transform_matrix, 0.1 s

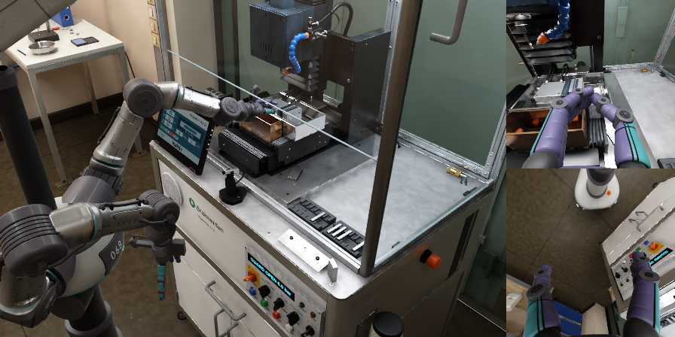R 261 -76 143, 0 0 -100, 0 100 0, 83, tips 0 -50 96, 8 49 97, -8 49 97. L 430 495 248, 69 69 -22, 67 -73 -16, 0, tips 0 4 96, 8 -2 97, -8 -3 97. Camera 518 -706 849, -10 82 -56, 99 11 -2
right matrix: -1.000 -0.001 0.001 0.261 -0.001 1.000 0.000 -0.076 -0.001 0.000 -1.000 0.143; gripper: 0.083; thumb: 0.000 -0.050 0.096; index: 0.008 0.049 0.097; middle: -0.008 0.049 0.097
left matrix: 0.264 0.670 0.694 0.430 0.037 -0.726 0.687 0.495 0.964 -0.156 -0.217 0.248; gripper: 0.000; thumb: 0.000 0.004 0.096; index: 0.008 -0.002 0.097; middle: -0.008 -0.003 0.097

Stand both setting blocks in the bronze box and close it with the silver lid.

right matrix: -1.000 -0.001 0.002 0.261 -0.001 1.000 0.000 -0.076 -0.002 0.000 -1.000 0.143
left matrix: 0.290 0.702 0.650 0.438 0.089 -0.696 0.712 0.474 0.953 -0.149 -0.264 0.229; gripper: 0.012; thumb: 0.000 0.015 0.097; index: 0.008 -0.014 0.099; middle: -0.008 -0.014 0.098
